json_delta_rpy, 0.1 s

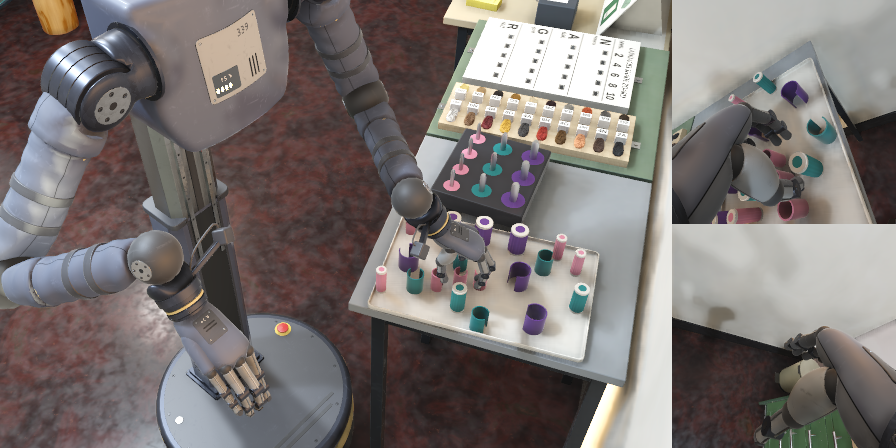R 405 -304 283, 0 0 -100, 100 0 0, 96, tips 15 -12 123, 21 106 124, 4 106 125, -13 107 122, -28 104 102. L 471 199 96, 0 1 -100, -81 -58 0, 49, tips 15 -15 124, 24 -78 126, 6 -79 125, -10 -41 66, -21 -39 59. Base. Camera 946 -647 1234, -48 50 -72, 74 67 -3

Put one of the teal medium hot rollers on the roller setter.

{"left": {"position": {"x": 0.4, "y": -0.1, "z": -1.3}, "grip": 0.45, "thumb": {"thumb_x": -0.1, "thumb_y": -4.1, "thumb_z": 0.0}, "index": {"index_x": 0.0, "index_y": 5.1, "index_z": 0.0}, "middle": {"middle_x": 0.0, "middle_y": 4.1, "middle_z": 0.0}}}
